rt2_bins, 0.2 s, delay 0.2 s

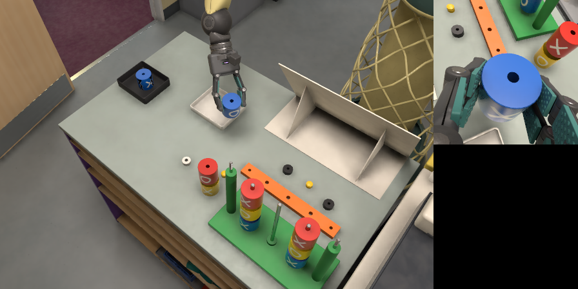R 748 -421 178, 46 46 -76, 71 -70 0, 54. Camera 1402 -38 1045, -48 -32 -82, -52 85 -3

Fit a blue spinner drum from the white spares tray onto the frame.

0 151 156 149 123 136 95 153
